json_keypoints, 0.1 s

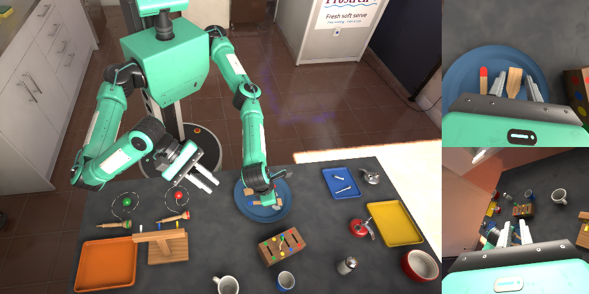R 716 -288 298, 76 34 -55, 2 -86 -51, 19. L 794 -49 20, 28 37 -88, 80 -60 0, 42. Camera 992 -497 896, -47 41 -78, 64 76 1
{"right": {"points": [624.4, -329.4, 364.0, 715.3, -271.6, 307.7, 716.1, -304.8, 288.2]}, "left": {"points": [760.0, -94.2, 126.3, 818.8, -68.2, 20.3, 769.1, -30.6, 20.3]}}

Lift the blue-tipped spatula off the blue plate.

{"right": {"points": [624.2, -329.3, 364.1, 715.1, -271.6, 307.8, 716.0, -304.7, 288.3]}, "left": {"points": [759.5, -93.7, 126.2, 804.2, -57.2, 20.2, 783.2, -41.3, 20.0]}}
